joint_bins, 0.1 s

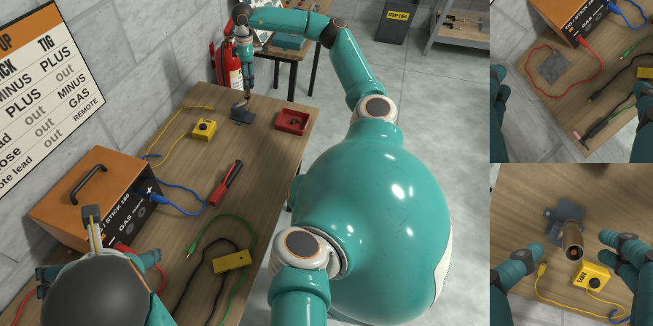R joints 114 76 -76 81 -74 101 81, 542 -321 192, -4 2 -100, -67 74 4, 57, tips 0 -38 145, 12 36 147, -12 36 146. L joints 107 138 -38 108 -52 95 -115, 298 446 423, 60 -10 -80, -55 -77 -31, 126, tips 0 75 145, 12 -74 147, -12 -74 147. Torso joints 424. Base. Camera 31 453 840, 36 -52 -78, -84 -54 -3

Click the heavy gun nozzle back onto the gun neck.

129 132 133 134 125 127 104 122 128 128 128 128 128 128 128 128 128 128 128 128 128 128 128 128 255 128 128 128 128 128 128 128 128 128 128 128 128 128
